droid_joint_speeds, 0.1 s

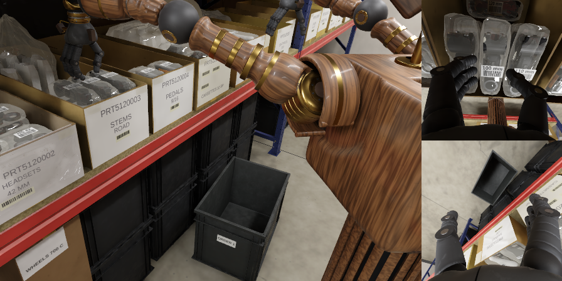R joints 110 -22 6 8 -115 -66, 666 29 1348, 0 0 -100, 0 100 0, 126, tips 0 -75 145, 23 74 147, 0 74 147, -23 74 147. L joints -42 125 29 -38 93 -90, 455 787 1259, 0 0 -100, 71 -71 0, 53, tips 0 36 145, 23 -35 146, 0 -35 146, -23 -35 146. Torso joints 807. Camera -544 639 1598, 83 -22 -52, -22 -97 7

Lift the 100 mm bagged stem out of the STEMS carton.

[0.05, 0.00, -0.10, 0.02, 0.05, -0.01, 0.00, 0.000, 0.000, 0.000, 0.000, 0.000, 0.000, 0.000, 0.000, 0.000, 0.000, 0.000, 0.000, 0.16, -0.15, 0.43, -0.19, -0.30, 0.18, 0.57, 0.000, 0.000, 0.000, 0.000, 0.000, 0.000, 0.000, 0.000, 0.000, 0.000, 0.000, 0.000, 0.000]
